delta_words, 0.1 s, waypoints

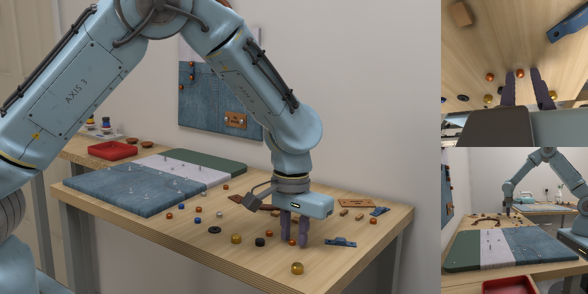R 122 375 747, 0 100 0, 76 0 -65, 25. Camera 393, 0 27 96, 100 1 0

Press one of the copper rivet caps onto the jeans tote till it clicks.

R down 5 tipaway 0
